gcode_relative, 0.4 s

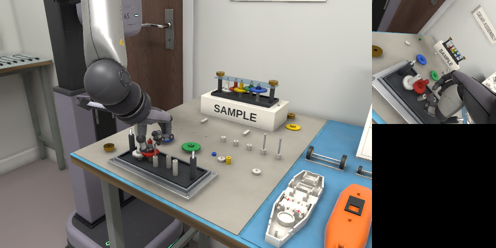R 449 -258 52, 1 8 -100, 0 100 8, 5, tips 14 27 90, 15 53 92, 5 36 61, -9 34 54. Base. Camera 822 -649 342, -55 73 -40, 80 60 0

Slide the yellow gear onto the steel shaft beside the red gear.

G91 G1 X9.8 Y21.7 Z53.1 A0.0 B0.7 C-1.5 S25.1
M100 (thumb) -2.1 -13.8 0.9
M100 (index) -1.8 15.6 -1.1
M100 (middle) 0.0 -0.2 1.3
